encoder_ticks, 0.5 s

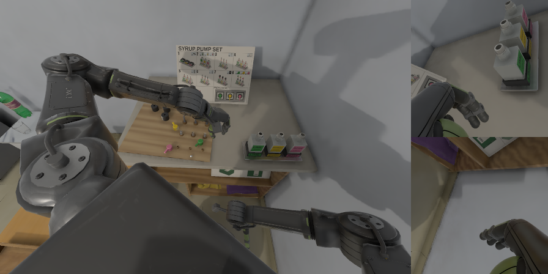R joints 57 2 -126 93 -135 94 -82, 241 -76 686, -36 -56 -75, 91 -4 -40, 96, tips 15 -12 123, 21 106 124, 4 106 125, -13 107 122, -28 104 102. L joints 86 73 -102 133 49 -55 57, 403 231 951, -1 -1 -100, -96 29 1, 27, tips 15 -26 124, 24 -68 125, 7 -68 125, -10 -40 66, -21 -39 60. Torso joints 458. Base. Head 37 53. Camera 81 47 1418, 47 36 -80, 61 -79 0
2694,2074,620,3111,517,3123,1111,96,15,-12,123,21,106,124,4,106,125,-13,107,122,-28,104,102,3032,2879,887,3559,2603,1421,2691,27,15,-26,124,24,-68,125,7,-68,125,-10,-40,66,-21,-39,60,458,0,0,2048,2473,2653

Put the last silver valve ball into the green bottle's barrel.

2694,2075,620,3109,517,3121,1109,96,15,-12,123,21,106,124,4,106,125,-13,107,122,-28,104,102,2905,3105,798,3581,2516,1658,2500,27,15,-26,124,24,-68,125,7,-68,125,-10,-40,66,-21,-39,60,458,0,0,2048,2473,2653
